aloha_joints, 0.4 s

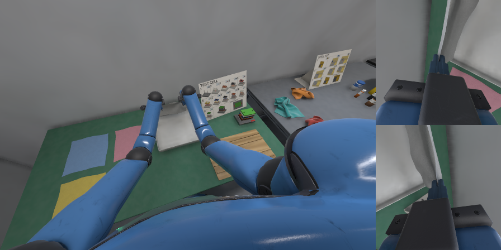R joints -3 34 76 -1 -76 -87, 751 -187 972, 57 0 -82, 82 0 57, 3. L joints -22 43 61 -13 -72 -67, 753 -6 973, 57 0 -82, -82 0 -57, 2. Torso joints 697. Base. Head -17 54. Camera 101 -22 1613, 55 -17 -81, -30 -95 0
[-0.387, 0.742, 1.066, -0.233, -1.249, -1.167, 0.03, -0.050, 0.595, 1.329, -0.026, -1.321, -1.525, 0.03, 0.697, 0.000, 0.000, 0.000, -0.302, 0.951]

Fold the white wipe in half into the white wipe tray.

[-0.378, 0.778, 0.931, -0.238, -1.143, -1.149, 0.05, -0.051, 0.621, 1.217, -0.029, -1.227, -1.523, 0.05, 0.697, 0.000, 0.000, 0.000, -0.303, 0.951]
